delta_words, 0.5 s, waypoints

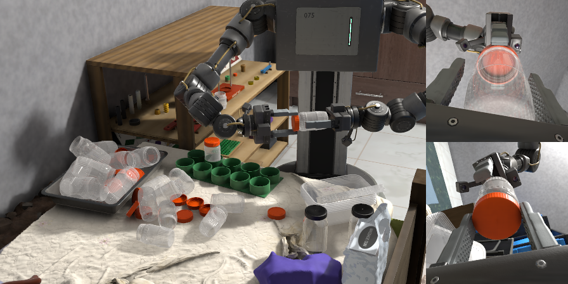R 212 657 1462, 100 0 6, 0 -100 -7, 54. L 251 656 1466, -100 0 -6, 6 -13 -99, 76. Base. Camera 923, -2 44 90, 100 5 0

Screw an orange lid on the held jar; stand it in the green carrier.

R left 1 tipnear 15 tipright 1 close 10 L right 16 away 1 tipaway 0 B500500500
